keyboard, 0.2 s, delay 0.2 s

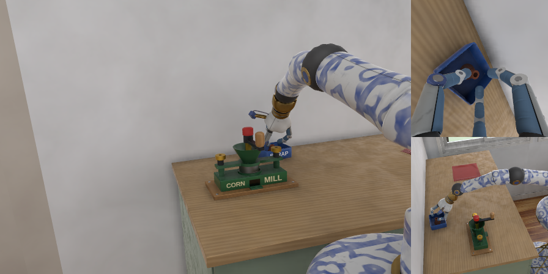R 228 301 1134, -6 77 64, 72 -41 56, 36, tips 0 -26 146, 22 13 146, -22 13 146. Base. Camera 369, -2 23 97, 100 8 0

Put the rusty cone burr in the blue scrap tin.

> d2 r27 s33 k6 q1 l1 z2
